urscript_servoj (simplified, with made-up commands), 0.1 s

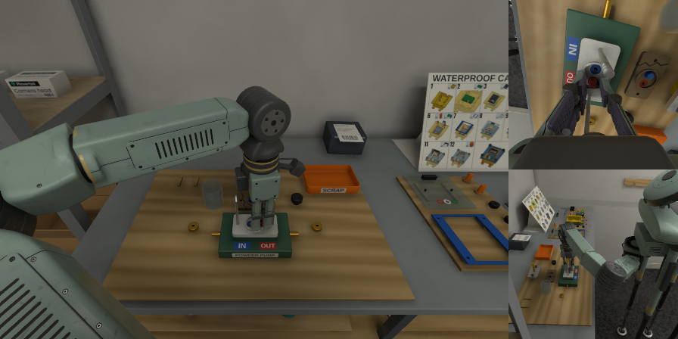R joints -66 110 74 125 64 91 16, 588 -13 942, 0 0 -100, 98 20 0, 20. Torso joints 616. Base. Head 0 39. Camera 242 0 1357, 78 0 -63, 0 -100 0
servoj([-1.1516, 1.9262, 1.2901, 2.1851, 1.1181, 1.5820, 0.2791])
rq_move(212)
set_torso([0.616])
set_base([0.000, 0.000, 0.0000])
set_head([-0.0008, 0.6806])

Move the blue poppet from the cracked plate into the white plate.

servoj([-1.1520, 1.9336, 1.2677, 2.1722, 1.0998, 1.5997, 0.3002])
set_base([0.000, 0.000, 0.0001])
